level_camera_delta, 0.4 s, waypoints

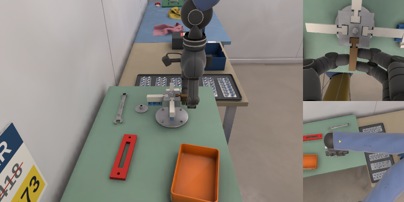R 102 411 548, 0 100 -1, 7 1 100, 8, tips 0 -17 157, 15 13 159, -15 13 159. Base. Camera 1360, -3 59 80, 100 5 0

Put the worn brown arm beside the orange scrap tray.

R499476500500501501492t500512494i500488494m500489494 B500500500
